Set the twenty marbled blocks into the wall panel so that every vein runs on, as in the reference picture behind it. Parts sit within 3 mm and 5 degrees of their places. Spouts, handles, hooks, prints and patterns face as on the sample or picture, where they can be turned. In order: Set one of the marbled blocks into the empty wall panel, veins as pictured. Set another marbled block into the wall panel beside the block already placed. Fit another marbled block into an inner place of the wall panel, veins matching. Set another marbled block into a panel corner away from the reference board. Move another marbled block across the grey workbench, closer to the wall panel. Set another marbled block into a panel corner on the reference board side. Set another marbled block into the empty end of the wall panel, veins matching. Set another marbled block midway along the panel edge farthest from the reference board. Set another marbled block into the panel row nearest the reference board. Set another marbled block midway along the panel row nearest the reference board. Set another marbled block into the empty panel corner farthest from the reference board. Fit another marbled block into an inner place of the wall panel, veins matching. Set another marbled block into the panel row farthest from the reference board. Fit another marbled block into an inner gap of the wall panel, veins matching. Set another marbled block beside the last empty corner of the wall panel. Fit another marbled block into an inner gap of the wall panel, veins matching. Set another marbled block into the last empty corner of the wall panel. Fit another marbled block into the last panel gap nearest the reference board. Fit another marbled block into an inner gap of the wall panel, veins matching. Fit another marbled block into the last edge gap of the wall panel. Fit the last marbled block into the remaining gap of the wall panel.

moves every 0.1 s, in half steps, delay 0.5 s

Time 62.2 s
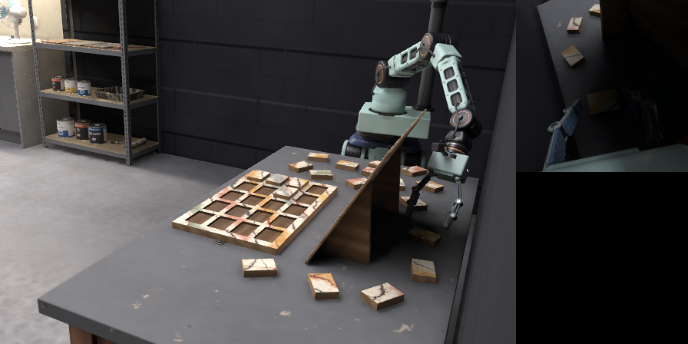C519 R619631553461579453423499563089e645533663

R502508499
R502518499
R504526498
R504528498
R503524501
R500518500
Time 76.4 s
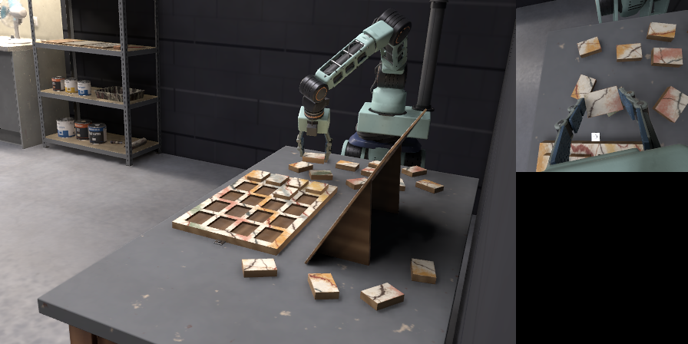C519 R555624668513587548597500475073e609519674

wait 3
B499499502
B495497508
B489493516
B483488525
B477484533
B472480541
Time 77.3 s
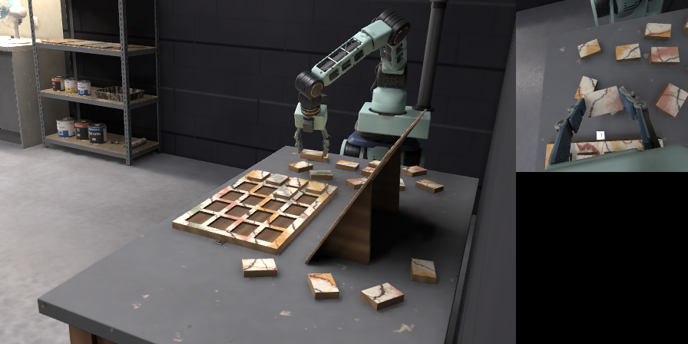C519 R554622668515587547595500470073e609519674

B467477549
B463473556
B459470562
B456467567
B454465571
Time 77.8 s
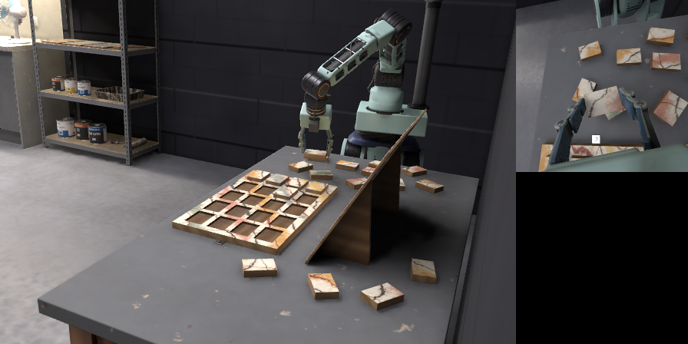C519 R557622670512587548597500475073e612519680

B451463576
R500500500 B449461579
B447460580
B447459582
B447459583
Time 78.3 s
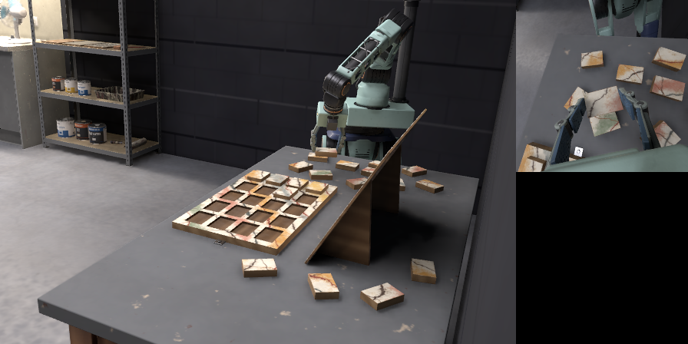C519 R568622679501587550600500498073e619519700

B447459583
B447460581
B449461578
B451463575
B455466570
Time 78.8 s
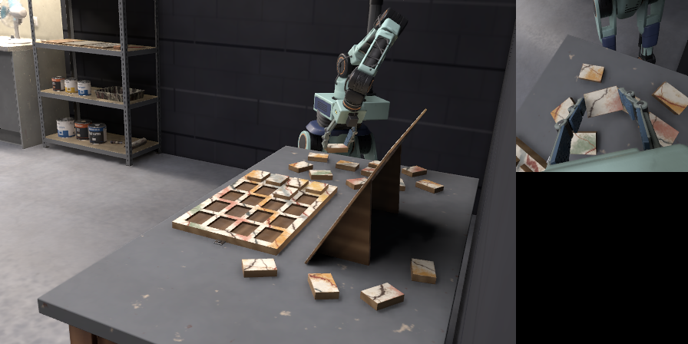C519 R579622694486587548596500528073e622519730

B457468565
B460471560
B465475553
B470478546
B474482539
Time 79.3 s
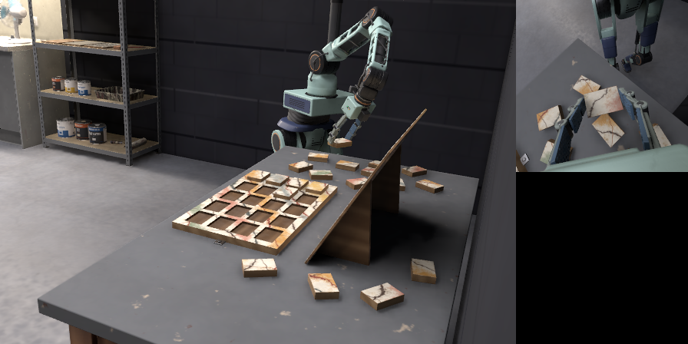C519 R585622712473587541583500555073e615519759

B479486531
B485490523
B491494514
hold
B499498500
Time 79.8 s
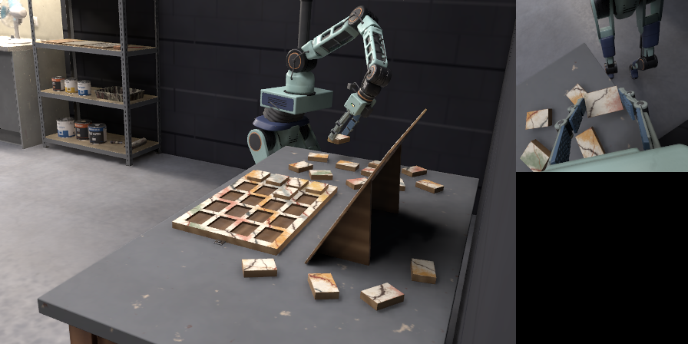C519 R586622725464587535570500572073e605519778

B499496499
B497492500
B495489500
B494486500
B493483500
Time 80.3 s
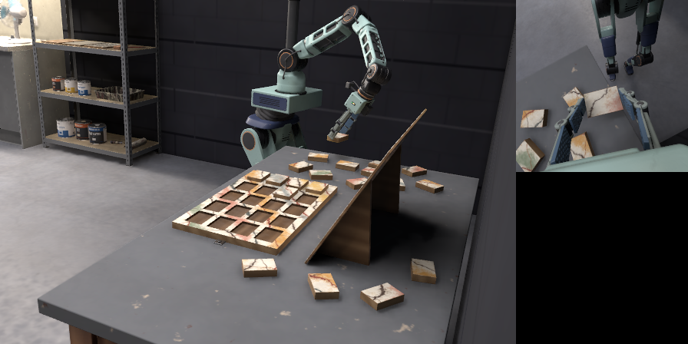C519 R586622730462587532564500577073e601519784

B492481501
B491478501
B491476500
B490473500
B489471500
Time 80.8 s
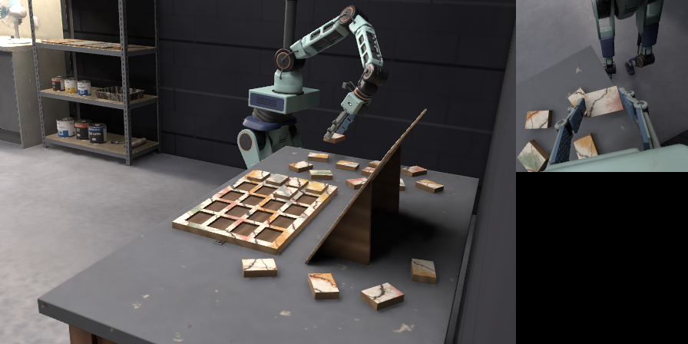C519 R581622728462587532564500577073e597519781

B487469500
B487467500
B486465500
B486464500
B485463500
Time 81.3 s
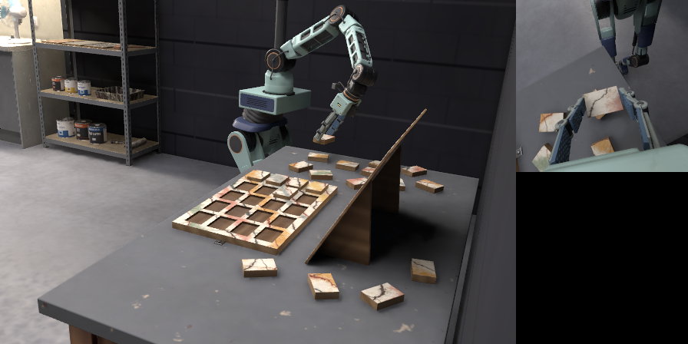C519 R571622722462587532564500577073e585519775

B485462500
B485461500
B485461500
B484461500
B484460500
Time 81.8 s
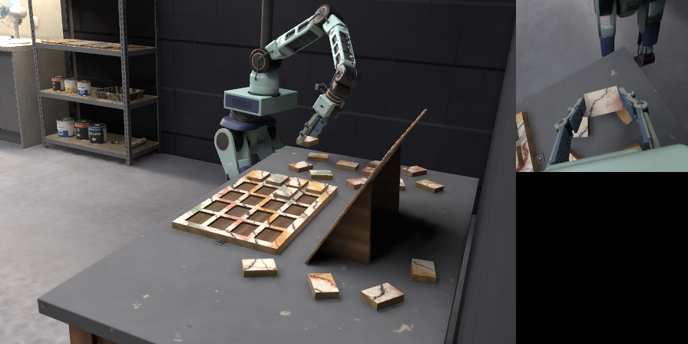C519 R555622713462587532564500577073e568519765

B485460500
B485461500
B485463500
B485463500
B486464500
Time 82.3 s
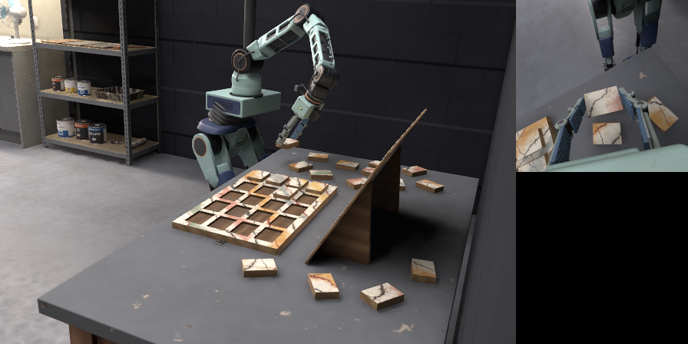C519 R533622701462587532564500577073e548519755

B487465500
B487467500
B487469501
B489472500
B490474500
